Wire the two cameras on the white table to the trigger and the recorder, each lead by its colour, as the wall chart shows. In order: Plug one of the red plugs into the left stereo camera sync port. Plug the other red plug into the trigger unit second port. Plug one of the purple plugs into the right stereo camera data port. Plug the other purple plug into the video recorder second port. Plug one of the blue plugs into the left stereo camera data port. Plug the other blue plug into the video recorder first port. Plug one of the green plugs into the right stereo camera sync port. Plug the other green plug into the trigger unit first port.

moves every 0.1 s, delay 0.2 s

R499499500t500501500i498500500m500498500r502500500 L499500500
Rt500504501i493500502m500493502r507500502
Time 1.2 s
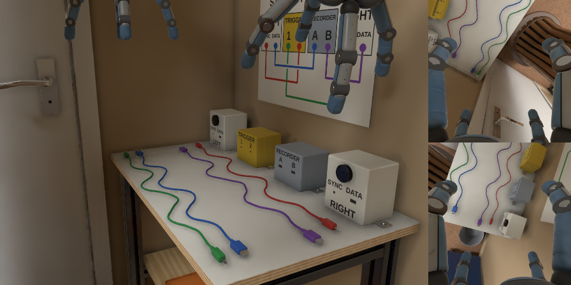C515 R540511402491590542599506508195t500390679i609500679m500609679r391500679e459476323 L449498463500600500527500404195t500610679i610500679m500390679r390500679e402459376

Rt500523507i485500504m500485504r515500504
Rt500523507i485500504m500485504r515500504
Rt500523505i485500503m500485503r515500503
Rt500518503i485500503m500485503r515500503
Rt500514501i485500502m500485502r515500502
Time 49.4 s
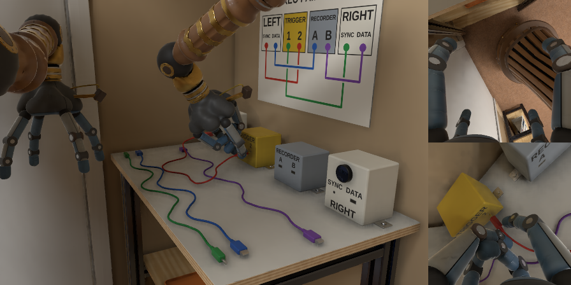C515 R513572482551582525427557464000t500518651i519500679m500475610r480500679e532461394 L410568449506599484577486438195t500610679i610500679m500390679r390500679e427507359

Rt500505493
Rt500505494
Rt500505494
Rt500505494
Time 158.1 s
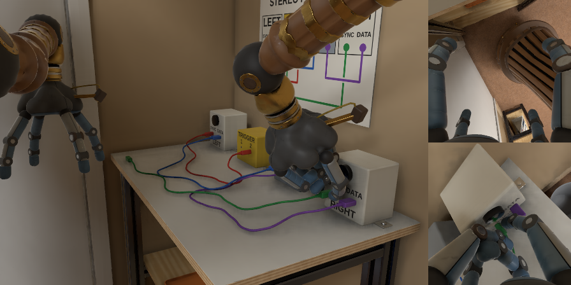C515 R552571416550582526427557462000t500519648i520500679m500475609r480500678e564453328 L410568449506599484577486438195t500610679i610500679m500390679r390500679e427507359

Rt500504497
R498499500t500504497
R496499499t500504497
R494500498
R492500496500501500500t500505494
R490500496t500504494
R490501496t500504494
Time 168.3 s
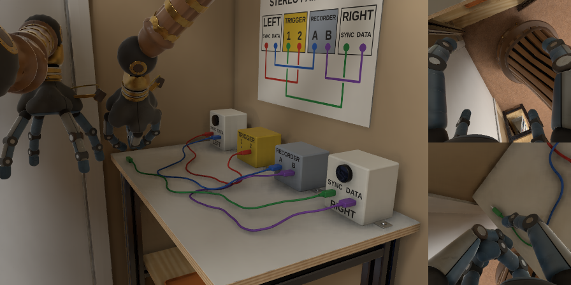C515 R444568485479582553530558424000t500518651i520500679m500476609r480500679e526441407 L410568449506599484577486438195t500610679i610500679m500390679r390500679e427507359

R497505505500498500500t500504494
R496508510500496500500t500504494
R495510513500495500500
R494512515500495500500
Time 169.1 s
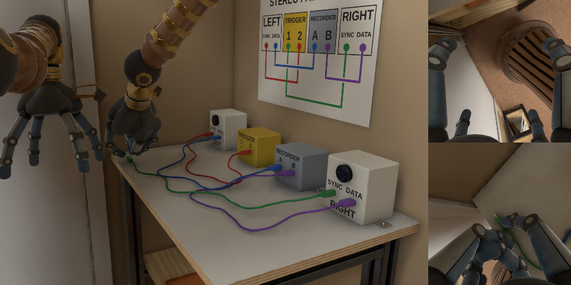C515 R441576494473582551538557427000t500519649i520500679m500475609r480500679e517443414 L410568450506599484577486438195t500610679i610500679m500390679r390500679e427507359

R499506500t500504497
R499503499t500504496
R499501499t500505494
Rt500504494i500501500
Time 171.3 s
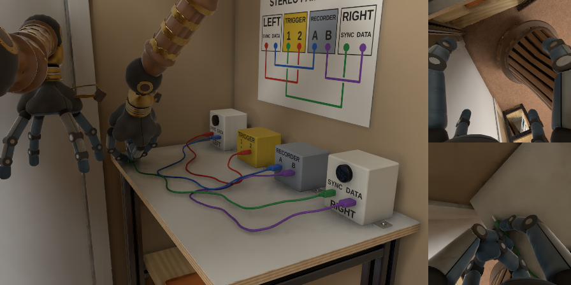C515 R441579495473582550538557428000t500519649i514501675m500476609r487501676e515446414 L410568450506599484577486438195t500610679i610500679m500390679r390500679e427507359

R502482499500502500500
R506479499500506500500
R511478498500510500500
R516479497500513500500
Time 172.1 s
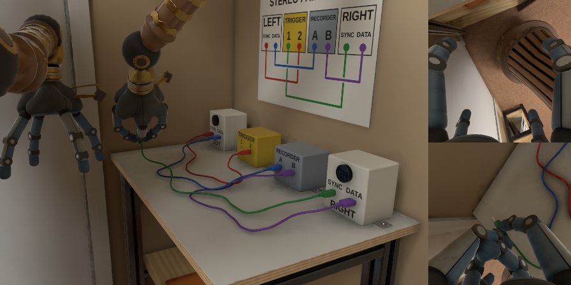C515 R451564494487582556517557420000t500519649i514501675m500476609r487501676e524438409 L410568449506599484577486438195t500610679i610500679m500390679r390500679e427507359

R520492497500518499500
R520494497500518499500
R521496497500518499500
R520498497500518500500
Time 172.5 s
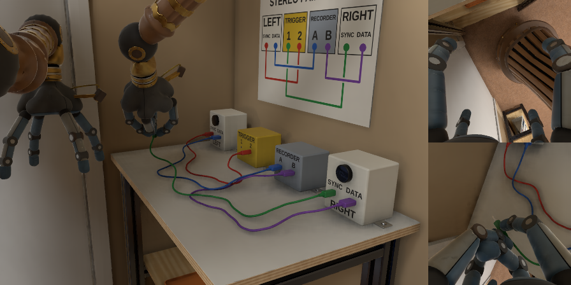C515 R461561493503582557495557418000t500519649i514501675m500476609r487501676e527441406 L410568449506599484577486438195t500610679i610500679m500390679r390500679e427507359

R520498497500518500500
R521499497500518499500
R520500497500518499500
R520501497500518499500
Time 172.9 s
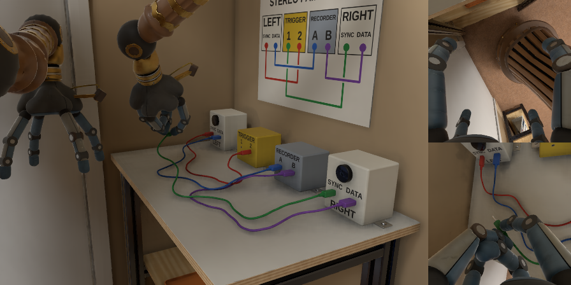C515 R471560492518582554473557422000t500518649i514501675m500475609r487501676e528444404 L410568449506599484577486438195t500610679i610500679m500390679r390500679e427507359

R521501497500518499500
R521503497500518499500
R521504497500518499500
R521505498500518499500
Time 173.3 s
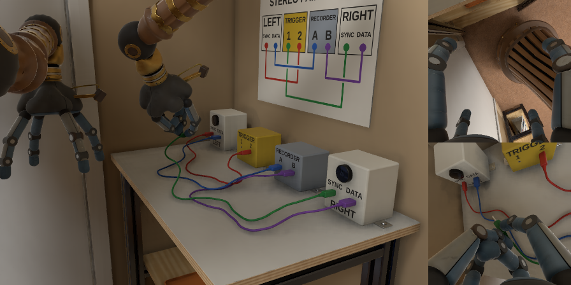C515 R481561491532582547453557432000t500518649i514501675m500476609r487501676e528449404 L410568449506599484577486438195t500610679i610500679m500390679r390500679e427507359

R520506498500518500500
R520508498500518499500
R521510497500518499500
R518510498500516499500
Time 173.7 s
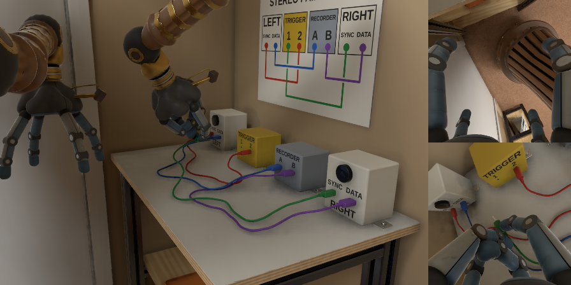C515 R491564490544582536437557447000t500519649i514501675m500476609r487501676e526454403 L410568449506599484577486438195t500610679i610500679m500390679r390500679e427507359

R515510498500513500500
R511507498500509500500
R507504499500506499500
hold
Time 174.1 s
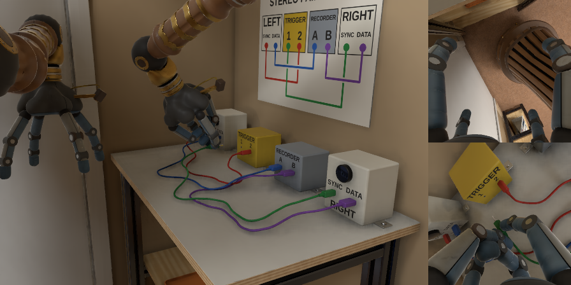C515 R498569489550582527427557461000t500519649i514501675m500475609r487501676e524460403 L410568450506599484577486438195t500610679i610500679m500390679r390500679e427507359

R500500499
R500499499501500500500
hold
hold
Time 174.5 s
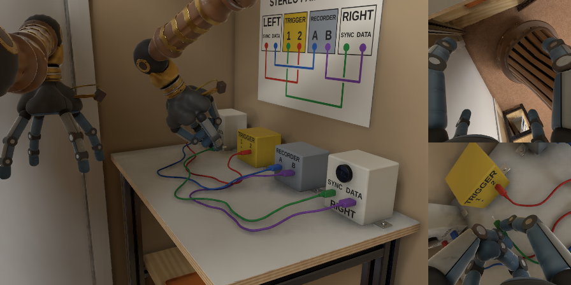C515 R499569489551582525427557463000t500518649i514501675m500476609r487501676e523460404 L410568449506599484577486438195t500610679i610500679m500390679r390500679e427507359

R502499501
R504500502
R508500504499501501500
R511501505
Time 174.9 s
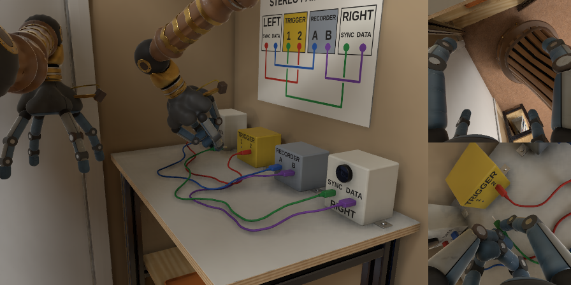C515 R500569490551582526427557463000t500519649i514501675m500476609r487501676e523460403 L410568449506599484577486438195t500610679i610500679m500390679r390500679e427507359

R514501507e501498500
R514502507500501501500e501498500
R513500506
R510500504
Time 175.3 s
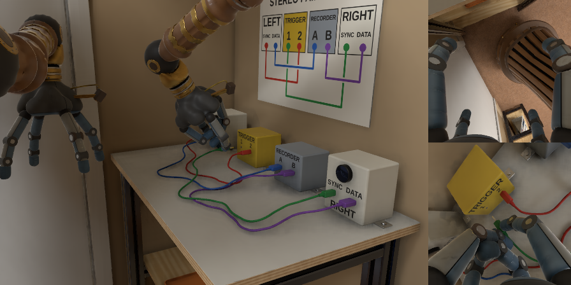C515 R506570493550583524425556464000t500519649i514500675m500475609r487501676e524460403 L410568449506599484577486438195t500610679i610500679m500390679r390500679e427507359

R507499503
R505499502
R504499502
R504499502
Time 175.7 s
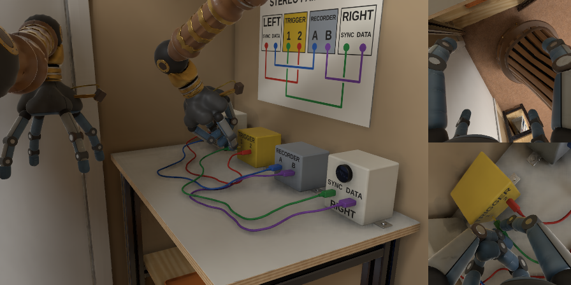C515 R509571495550583524425556464000t500518649i514500675m500476609r487501676e524460403 L410568449506599484577486438195t500610679i610500679m500390679r390500679e427507359

R504499501
R504499501
R504500501
R503500501
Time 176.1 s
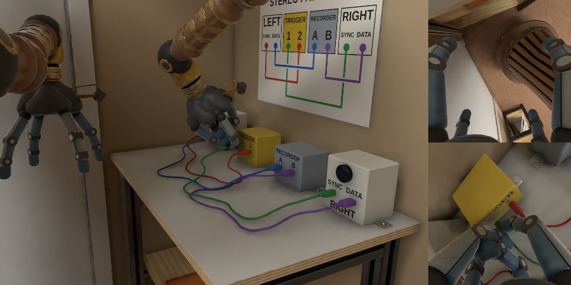C515 R511571495550583524425556464000t500519649i513502674m500476609r487503676e524460403 L410568449506599484577486438195t500610679i610500679m500390679r390500679e427507359

hold
hold
hold
Rt500504496i506500500r494500500
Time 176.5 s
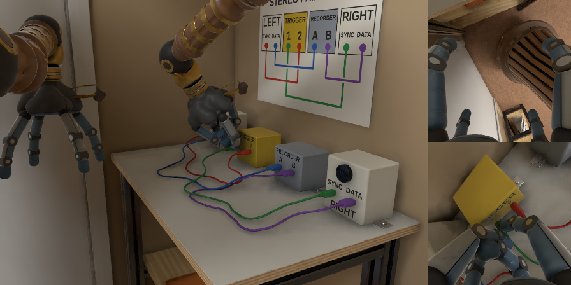C515 R511571496550583524425556464000t500519649i513502674m500476609r487503676e524460403 L410568449506599484577486438195t500610679i610500679m500390679r390500679e427507359

hold
Rt500504497i506500500r494500500
Rt500504497i506499500r494499500
Ri504499503r496498502
Rt500505493i499499501r499498502
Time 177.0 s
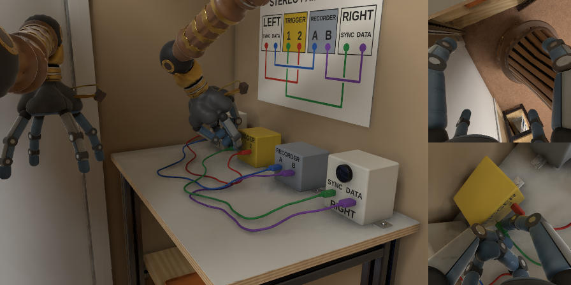C515 R512571496550583524425556464000t500518650i519502674m500476609r481503676e524460403 L410568450506599484577486438195t500610679i610500679m500390679r390500679e427507359

Rt500504494i495499500r503499501
Rt500504494i496499501r503499501
Rt500504494r501499501
Rt500504495i500499502
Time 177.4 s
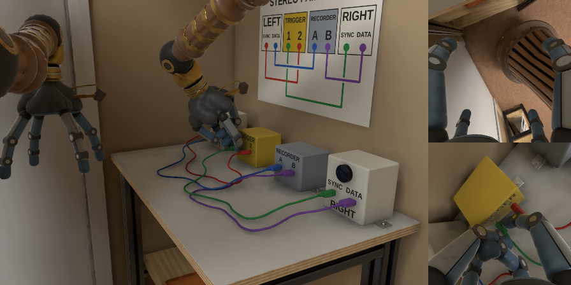C515 R512571496550583524425556464000t500519649i519501675m500476609r480501677e524460403 L410568449506599484577486438195t500610679i610500679m500390679r390500679e427507359

Ri502500502r500500501
Rt500504496
Rt500504496i501500501
R498499498t500504497
R496499497t500504497
R493500496500499499500t500504497
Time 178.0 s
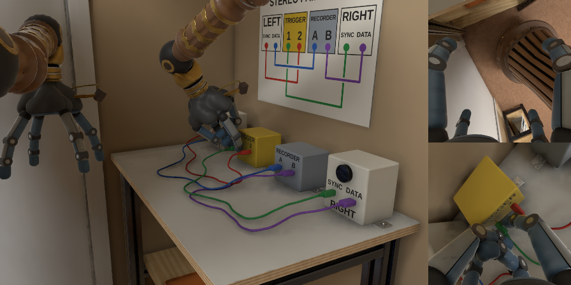C515 R512571496550583524425556464000t500519649i520500679m500475609r480500679e524460403 L410568449506599484577486438195t500610679i610500679m500390679r390500679e427507359

R491501495501499499500
R491502495501499499500t500505493
R492502495t500504494
R494502496t500504494
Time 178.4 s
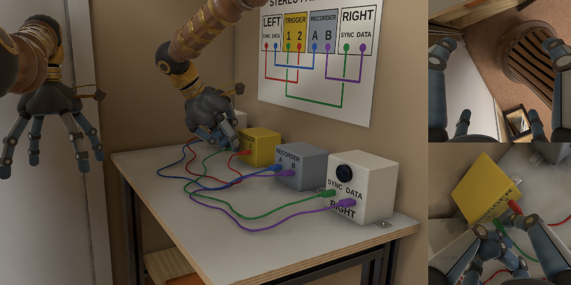C515 R509571494551582525426557464000t500518650i520500679m500476609r480500679e524461403 L410568449506599484577486438195t500610679i610500679m500390679r390500679e427507359

R497501498t500504495
hold
hold
Rt500504496i494500500r506500500
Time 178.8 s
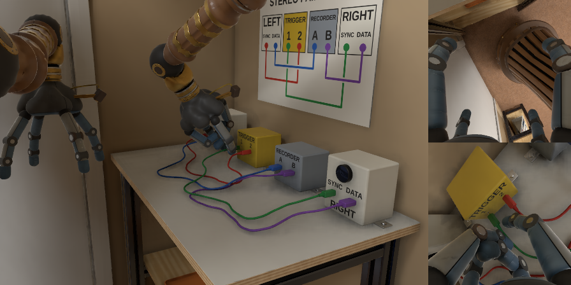C515 R507572493551582525426557463000t500519648i520500679m500476609r480500679e523461403 L410568449506599484577486438195t500610679i610500679m500390679r390500679e427507359

hold
Rt500504497i494500499r506500499
Rt500504497i492500498r508500497
Rt500504497i492500497r509500496
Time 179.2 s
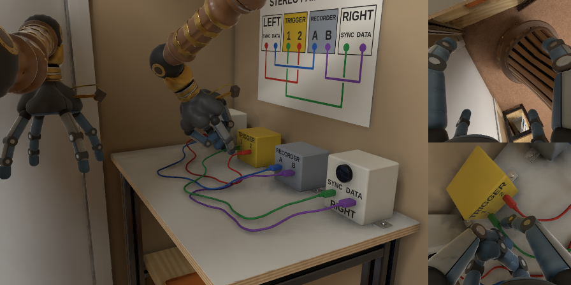C515 R507572493551582525426557463000t500519650i515500679m500475609r485500679e523461403 L410568449506599484577486438195t500610679i610500679m500390679r390500679e427507359

Ri492500497
Rt500505493i491500496r508500497
Rt500504494i491500496
Rt500504494i490499495r508500497
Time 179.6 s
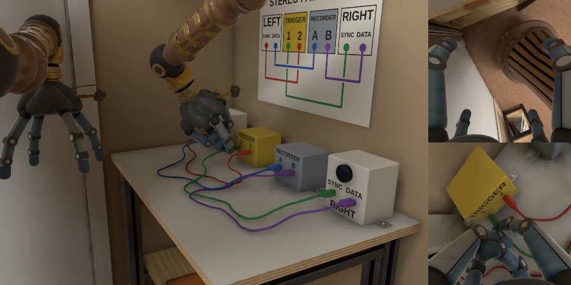C515 R507572493551582525426557463000t500519650i511500678m500476609r489500678e523461403 L410568449506599484577486438195t500610679i610500679m500390679r390500679e427507359

R500500499t500504494i488499493r510500495
Rt500504495i487499492r512500493
Rr513500492
hold
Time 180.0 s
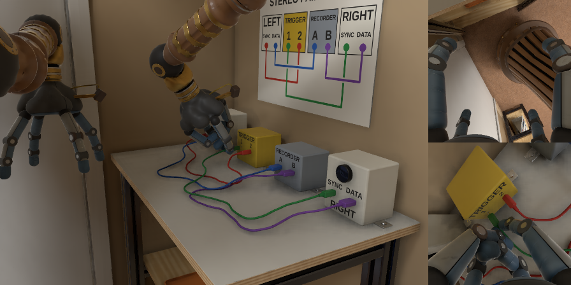C515 R507572493551582525426557463000t500519648i511500679m500476609r490500679e523461403 L410568449506599484577486438195t500610679i610500679m500390679r390500679e427507359

R500499500
hold
R502498501
R503498501500499499500
R505499501
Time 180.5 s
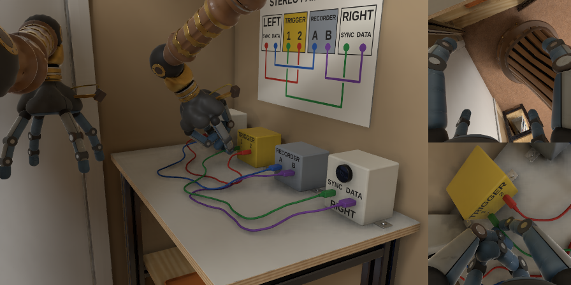C515 R507572493551582525426557463000t500519649i511500679m500475609r490500678e523461403 L410568449506599484577486438195t500610679i610500679m500390679r390500679e427507359

R506499502
R507499503
R508498503
R509498503t500504495i490492495r508493495
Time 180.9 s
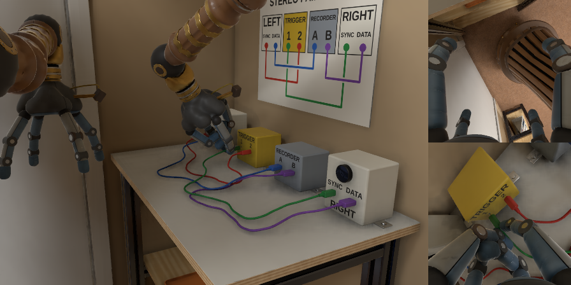C515 R508572494551582526427557462000t500519648i511504678m500476609r490504678e523461403 L410568449506599484577486438195t500610679i610500679m500390679r390500679e427507359

R509498503i488490493r512491493
Ri487491493r513491492e500498501
R508498502t500504496i487491492r513491492
Rt500504497i487491492r513491492
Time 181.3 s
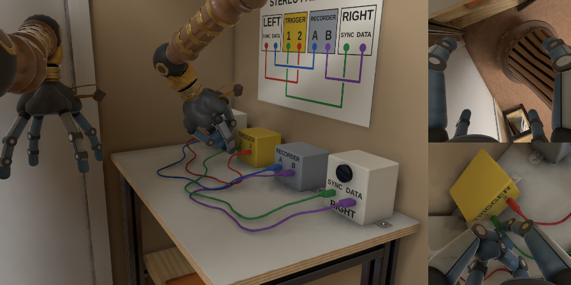C515 R509572494551582526427557462000t500519647i511504678m500476609r490503678e524461403 L410568449506599484577486438195t500610679i610500679m500390679r390500679e427507359

R506499502
hold
hold
R506498502
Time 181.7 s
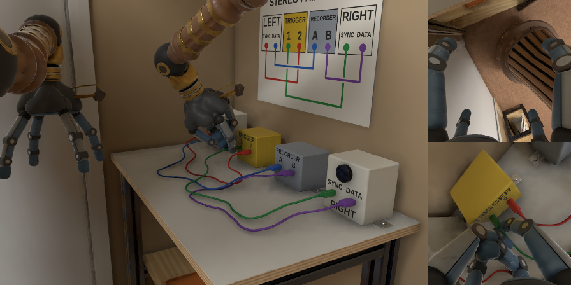C515 R509572494551582525427557462000t500519649i511503678m500476609r490502678e524460403 L410568449506599484577486438195t500610679i610500679m500390679r390500679e427507359

R505498501
R503498500
R502498500
R500498499
R499498498
R499498499
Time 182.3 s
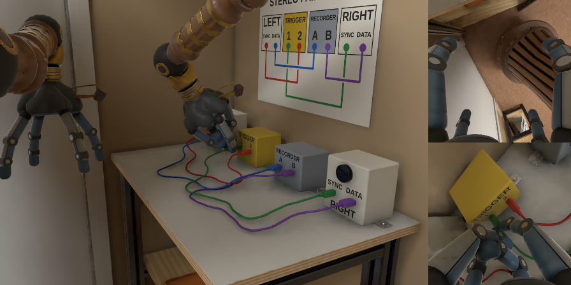C515 R509572494551582525427557462000t500519649i511501678m500476609r490500678e524461403 L410568450506599484577486438195t500610679i610500679m500390679r390500679e427507359

R500498499
R500498499
hold
Rt500504496i490505495r508505496
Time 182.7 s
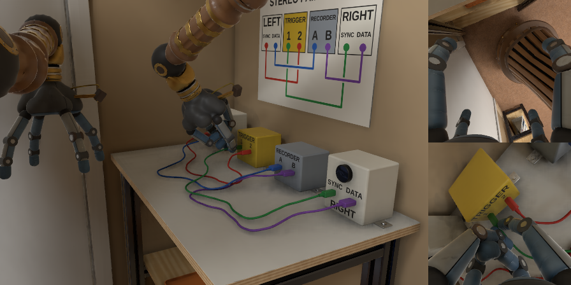C515 R508572494551582526427557462000t500519649i511497678m500476609r490497678e524461403 L410568450506599484577486438195t500610679i610500679m500390679r390500679e427507359

Rt500504497i490507495r510508495
Rt500504497i506504501r494504501
Rt500504498i506498501r494498501
Rt500504496i506493501r494493501
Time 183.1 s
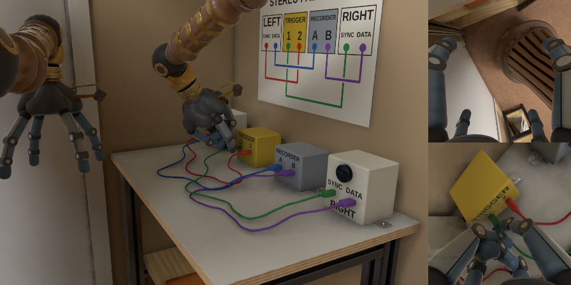C515 R509572494551582526427557463000t500518651i512502679m500475609r489502678e524461403 L410568449506599484577486438195t500610679i610500679m500390679r390500679e427507359

Rt500505494i506495501r494494501
Rt500504494i505499500m500498503r494499500
Rt500504494i502503499r496503499
Rt500504494r498503500
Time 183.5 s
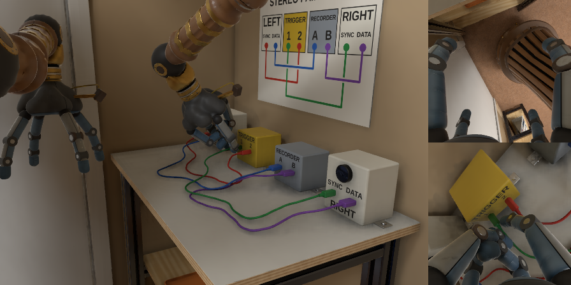C515 R508572494551582526427557463000t500519650i519497679m500476609r482496679e524461403 L410568449506599484577486438195t500610679i610500679m500390679r390500679e427507359

Ri500502500r500502500
hold
Rt500504496
hold
Rt500504497m500499504
Rt500504497
R499498499t500504497
R499496499
R498493498t500504494
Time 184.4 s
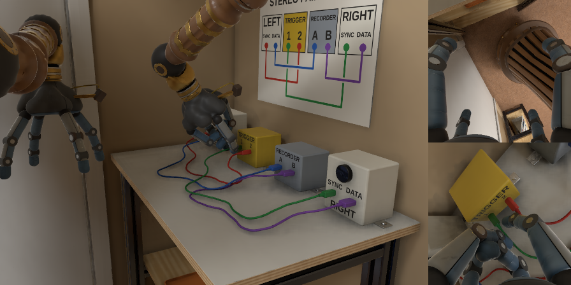C515 R508572494551582526427557463000t500519651i520500679m500476609r480499679e524461403 L410568449506599484577486438195t500610679i610500679m500390679r390500679e427507359

R493487496
R489481493t500504494e503488503
R485477487t500504494
R484475481t500504495
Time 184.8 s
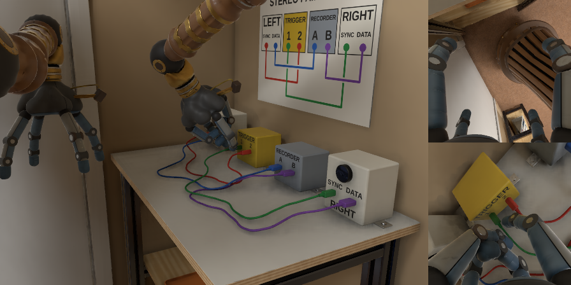C515 R506568493551582526427557463000t500519649i520500679m500476609r480499679e525457403 L410568449506599484577486438195t500610679i610500679m500390679r390500679e427507359

R487476471
R494477463499500500500t500504496
R502478456499500501500t500504496
R507479452t500504497e528485474
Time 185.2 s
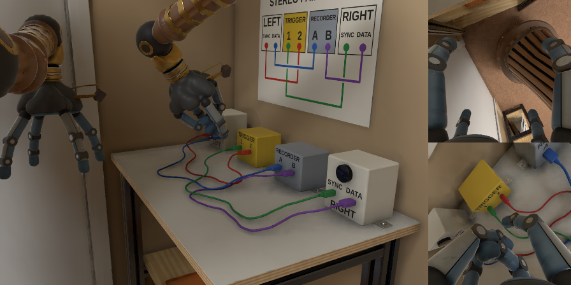C515 R500557483551582526427558463000t500519648i520500679m500476609r480499679e532452399 L410569450506599484577486438195t500610679i610500679m500390679r390500679e427507359

R509479450t500504497e528483472
R509480450499501501500t500504497e526484471
R509480450
R509479450498501500500t500504494
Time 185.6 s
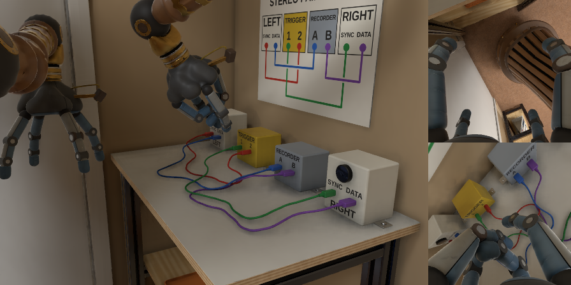C515 R503548462550582527427557462000t500519650i520500679m500476609r480499679e545444386 L410568449506599484577486438195t500610679i610500679m500390679r390500679e427507359

R509479450
R510480450498501501500t500504494
R509480450t500504494
R509479450t500504495
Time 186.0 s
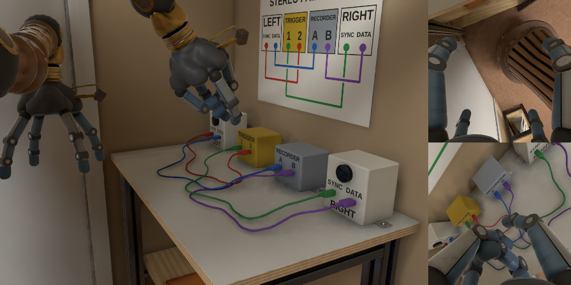C515 R508539440549583526426555462000t500519648i520500679m500476609r480499679e555438371 L410568449506599484577486438195t500610679i610500679m500390679r390500679e427507359

R509479450e516480463
R508480452499500501500t500504496e515477460
R507482456t500504497e512478462
R506485463499501500500
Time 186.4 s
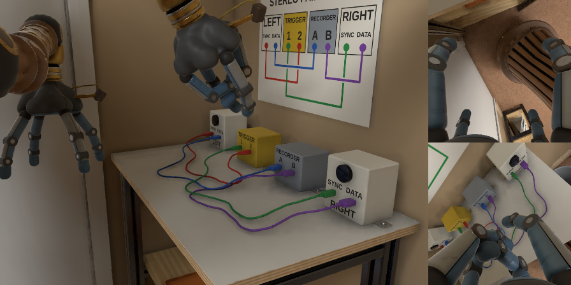C515 R512530419548584525425554462000t500519648i520500679m500476609r480499679e563429354 L410568449506599484577486438195t500610679i610500679m500390679r390500679e427507359

R504490475t500504497
R502495488t500504497
Rt500504496
R499499501499500500500t500504494
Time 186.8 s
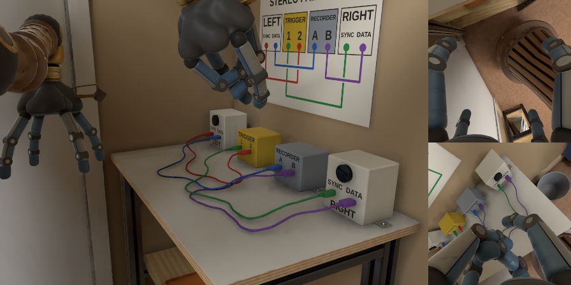C515 R515525405547584525425553462000t500519650i520500679m500476609r480499679e565424344 L410568449506599485577486438195t500610679i610500679m500390679r390500679e427507359

hold
Rt500504494
hold
Rt500504495
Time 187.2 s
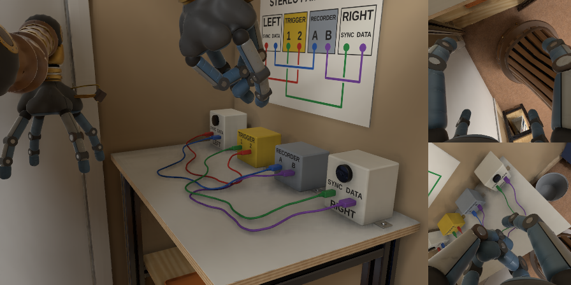C515 R515524405547585524425553461000t500519648i520500679m500476609r480499679e565423344 L410568449506599484577486438195t500610679i610500679m500390679r390500679e427507359

R498500500
Rt500504496
hold
Rt500504497
Rt500504497
Rt500504497
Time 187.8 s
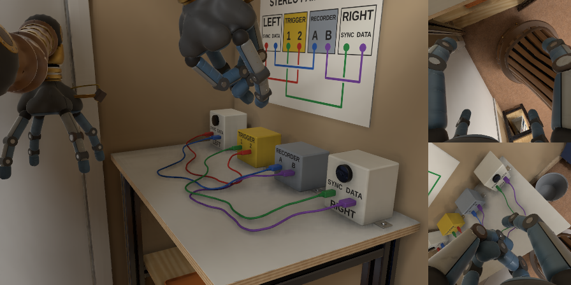C515 R515525405547585524425553461000t500519650i520500679m500476609r480499679e565424344 L410568449506599484577486438195t500610679i610500679m500390679r390500679e427507359

Rt500463527i503500500m500536564r497501500
Rt500453530i508500500m500542565r492501500
Rt500458520i513500500m500549555r487500500
Rt500475504i517500500m500546523r483500500
Rt500482500i518500500m500534509r482500500
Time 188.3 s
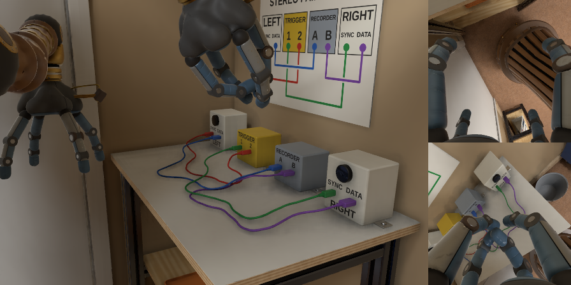C515 R515525405547585524425553461016t500475679i526500679m500511669r474500678e565424344 L410568449506599484577486438195t500610679i610500679m500390679r390500679e427507359

Rt500482500i518500500m500527505r482500500
Rt500487500
hold
hold
